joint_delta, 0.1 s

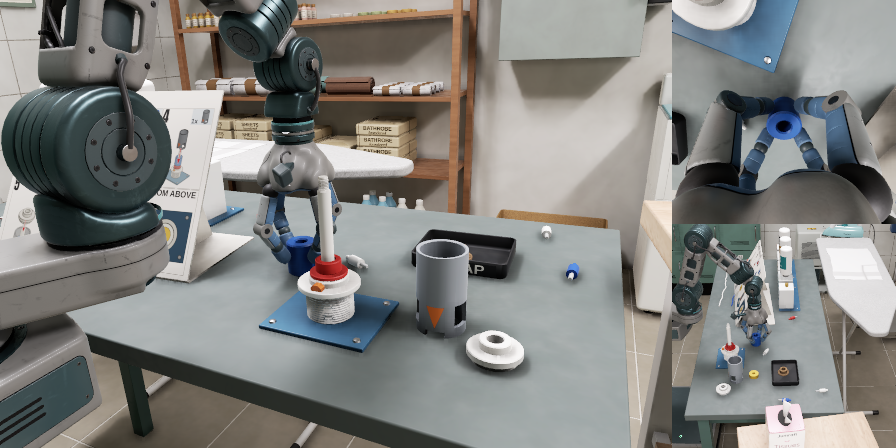R joints 30 -23 10 130 0 40 -76, 494 -117 41, 0 0 -100, 36 93 0, 43, tips 0 -31 157, 31 0 158, 0 31 158, -32 0 157. Torso joints 575. Base. Camera -99 -521 328, 82 47 -33, 48 -87 -5

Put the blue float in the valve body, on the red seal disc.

R500499500500500500498482t500509500i488500500m500492500r512500500 B500500500
